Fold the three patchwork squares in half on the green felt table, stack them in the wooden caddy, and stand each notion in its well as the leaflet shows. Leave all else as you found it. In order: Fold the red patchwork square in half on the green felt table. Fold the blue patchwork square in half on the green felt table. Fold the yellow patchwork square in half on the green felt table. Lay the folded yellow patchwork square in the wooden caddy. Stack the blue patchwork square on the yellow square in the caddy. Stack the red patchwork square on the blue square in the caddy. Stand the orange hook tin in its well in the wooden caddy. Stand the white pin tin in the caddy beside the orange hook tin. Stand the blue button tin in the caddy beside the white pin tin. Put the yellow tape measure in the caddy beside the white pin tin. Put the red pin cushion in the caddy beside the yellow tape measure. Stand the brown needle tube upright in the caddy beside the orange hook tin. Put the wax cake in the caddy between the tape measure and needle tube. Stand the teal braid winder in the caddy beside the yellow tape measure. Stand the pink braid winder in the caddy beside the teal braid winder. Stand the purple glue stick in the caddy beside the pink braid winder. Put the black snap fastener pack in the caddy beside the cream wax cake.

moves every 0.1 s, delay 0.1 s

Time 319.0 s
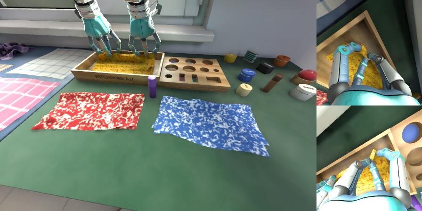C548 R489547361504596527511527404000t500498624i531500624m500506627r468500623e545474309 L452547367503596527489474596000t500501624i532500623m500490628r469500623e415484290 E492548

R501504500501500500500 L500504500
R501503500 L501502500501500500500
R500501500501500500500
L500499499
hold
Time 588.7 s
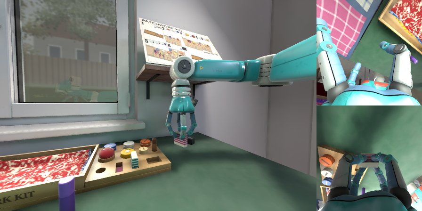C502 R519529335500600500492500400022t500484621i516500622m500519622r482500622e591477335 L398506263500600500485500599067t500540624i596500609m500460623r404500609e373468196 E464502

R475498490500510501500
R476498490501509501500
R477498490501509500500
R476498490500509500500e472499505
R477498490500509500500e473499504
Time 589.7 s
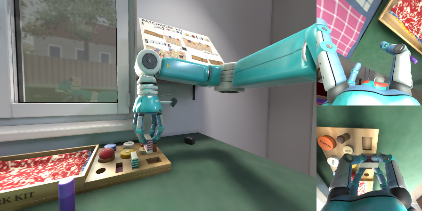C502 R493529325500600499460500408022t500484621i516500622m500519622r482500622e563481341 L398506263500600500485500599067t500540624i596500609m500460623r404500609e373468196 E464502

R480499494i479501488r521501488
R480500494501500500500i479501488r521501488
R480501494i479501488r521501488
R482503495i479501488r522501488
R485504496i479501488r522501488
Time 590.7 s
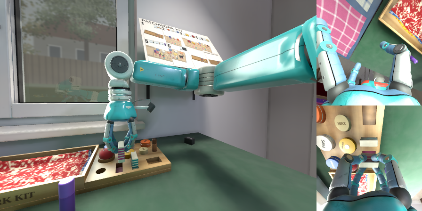C502 R476533320500600500459500409022t500483622i516500622m500519622r482500622e545484339 L398506263500600500485500599067t500540624i596500609m500460623r404500609e373468196 E464502

R499509499i479502488m501478488r521501488
R500505499i479502488r522502487
Ri479502488r522502487
Ri479502488r522502487
R500498500i479502488r522502487
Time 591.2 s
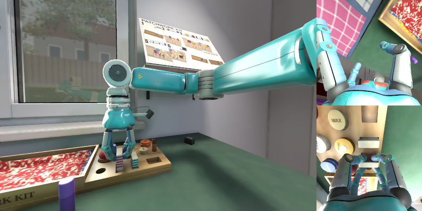C502 R475538320500600500459500409022t500483622i516500622m500519622r482500622e544487339 L398506263500600500485500599067t500540624i596500609m500460623r404500609e373468196 E464502

Ri479502488r522502487
Ri479502488r522502487
Ri479502488r522502487
R500499498i479502488r522502487
Ri479502488r522502487
Ri479502488r522502487
R501500499i479502488m501478487r522502487
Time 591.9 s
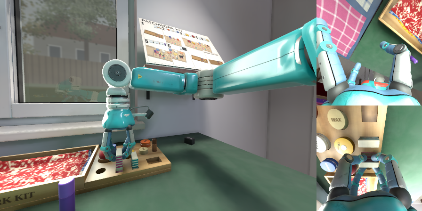C502 R475538320500600500459500409022t500483622i516500622m500519622r482500622e544487339 L398506263500600500485500599067t500540624i596500609m500460623r404500609e373468196 E464502

Ri479502488m501478487r522502487
R501501499i479502488m501478487r522502487
R500501499i479502488r522502487
R500502499i479502488m501478487r522502487
Ri479502488m501478487r522502487
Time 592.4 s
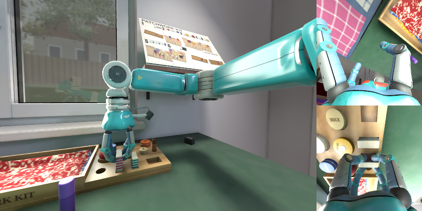C502 R475539320500600500459500409022t500483622i516500622m500519622r482500622e544487339 L398506263500600500485500599067t500540624i596500609m500460623r404500609e373468196 E464502

R501501500i479502488m501478487r522502487
R501501500i479502488m501478487r522502487
R501502500i479502488m501478487r522502487
R500502499i479502488m501478487r522502487
R500502499i479502488m501478487r522502487
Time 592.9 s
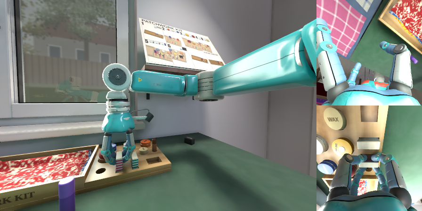C502 R475540320500600500459500409022t500483622i516500622m500519622r482500622e544488339 L398506263500600500485500599067t500540624i596500609m500460623r404500609e373468196 E464502

R501501500i479502488m501478487r522502487
R501501500i479502488m501478487r522502487
R501501499i479502488m501478487r522502487
R500502499i479502488m501478487r522502487
R500502499i479502488m501478487r522502487
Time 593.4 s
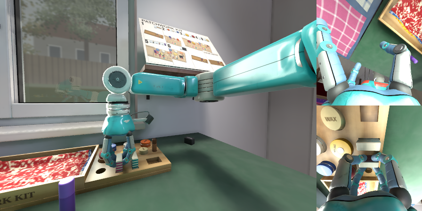C502 R475542320500600500459500409022t500483622i516500622m500519622r482500622e544489339 L398506263500600500485500599067t500540624i596500609m500460623r404500609e373468196 E464502

R501502499i479502488m501478487r522502487
R501498499i479502488m501478488r522502487
Ri479502488m501478488r522502487
Ri479502488m501478488r522502487
Ri479502488m501478487r522502487
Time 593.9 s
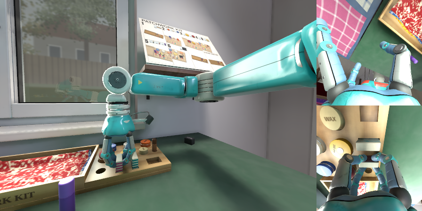C502 R475542319500600500459500409022t500483622i516500622m500519622r482500622e544489339 L398506263500600500485500599067t500540624i596500609m500460623r404500609e373468196 E464502

R500499500i479502488m501478487r522502487
Ri479502488m501478487r522502487
Rt500506497i489501495m501488495r512501495
Rt500501500i499500500m500499500r501500500
Rt500498500i501500500m500501500r499500500
Rt500497500i503500500m500503500r498500500
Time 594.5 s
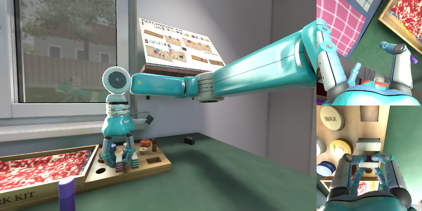C502 R475542320500600500459500409023t500483622i516500622m500519622r481500623e544489339 L398506263500600500485500599067t500540624i596500609m500460623r404500609e373468196 E464502

R501499499t500496500i504500500m500503500r497500500
Rt500497500m500503500r497500500
hold
Rt500499500i504500500
Rt500498500r498500500
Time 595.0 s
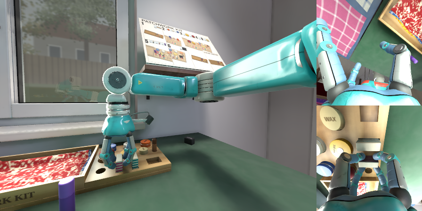C502 R475542320500600500459500409032t500478622i521500623m500524622r477500623e544489339 L398506263500600500485500599067t500540624i596500609m500460623r404500609e373468196 E464502

Ri503500500
Rt500498501m500501501
Rt500498501i502500501
Rr499500501
R500497499i501500500r499500500
R500494499
R500491499
R501490499
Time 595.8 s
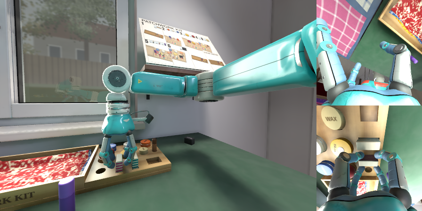C502 R475541319500600500459500409036t500475623i525500623m500525623r475500623e544489339 L398506263500600500485500599067t500540624i596500609m500460623r404500609e373468196 E464502

R500489499
R500488499
R499488497
R498488495
R497488492
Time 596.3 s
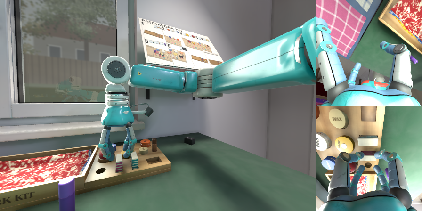C502 R474535319500600500458500409036t500475623i525500623m500525623r475500623e543486339 L398506263500600500485500599067t500540624i596500609m500460623r404500609e373468196 E464502

R496489490
R495491488
R494492488
R494493487
R494494487
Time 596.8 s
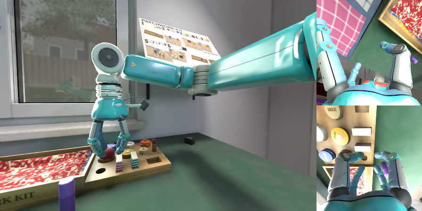C502 R471531313500600500459500409036t500475623i525500623m500525623r475500623e539484338 L398506263500600500485500599067t500540624i596500609m500460623r404500609e373468196 E464502

R494495487500499500500
R494496486
R494497486
R494497485
R494497486
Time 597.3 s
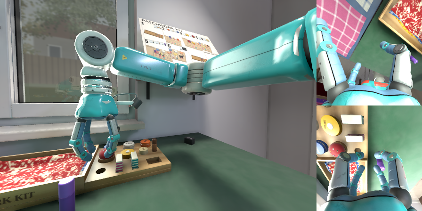C502 R468529306500600500459500409036t500475623i525500623m500525623r475500623e533483336 L398506263500600500485500599067t500540624i596500609m500460623r404500609e373468196 E464502

R494498486
R495498487
R495499487
R496500488
R496500489501500500500
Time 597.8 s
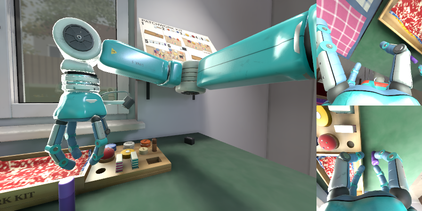C502 R465529299500600500459500409036t500475623i525500623m500525623r475500623e528483334 L398506263500600500485500599067t500540624i596500609m500460623r404500609e373468196 E464502

R497500489
R498500490500499500500
R498500491
R498500492
R498500494
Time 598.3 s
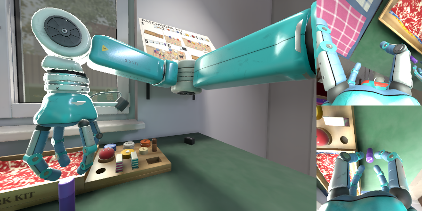C502 R463530294500600500460500408036t500475623i525500623m500525623r475500623e524483332 L398506263500600500485500599067t500540624i596500609m500460623r404500609e373468196 E464502

hold
hold
hold
R500501500
R499503500
R498505499
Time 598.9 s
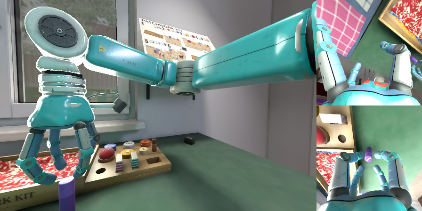C502 R462531293500600500460500408036t500475623i525500623m500525623r475500623e523483331 L398506263500600500485500599067t500540624i596500609m500460623r404500609e373468196 E464502

R498506499
R499507500
R499508500
R499508499
R500508499
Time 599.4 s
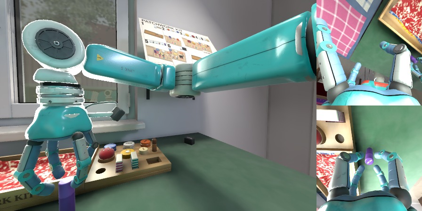C502 R461535293500600500460500408036t500475623i525500623m500525623r475500623e522486331 L398506263500600500485500599067t500540624i596500609m500460623r404500609e373468196 E464502

R501508499
R501508499
R500507499
R500506500
R500505500
